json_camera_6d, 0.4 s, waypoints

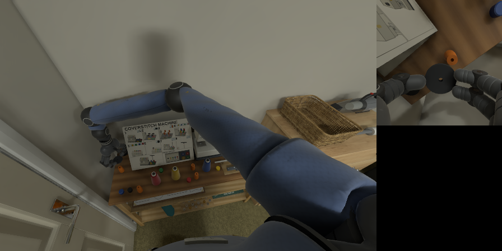R -449 214 903, -2 70 72, -52 61 -60, 43, tips 0 -33 159, 15 33 160, -15 33 161. Base. Camera 880, 0 -70 -71
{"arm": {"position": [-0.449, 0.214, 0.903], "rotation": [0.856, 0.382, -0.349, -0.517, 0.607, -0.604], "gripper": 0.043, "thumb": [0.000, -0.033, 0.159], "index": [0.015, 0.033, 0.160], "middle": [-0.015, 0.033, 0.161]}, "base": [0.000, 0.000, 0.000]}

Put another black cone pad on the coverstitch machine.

{"arm": {"position": [-0.408, 0.212, 0.826], "rotation": [0.918, 0.296, -0.263, -0.396, 0.658, -0.641], "gripper": 0.028, "thumb": [0.000, -0.025, 0.156], "index": [0.015, 0.027, 0.159], "middle": [-0.015, 0.027, 0.158]}, "base": [0.000, 0.000, -0.001]}
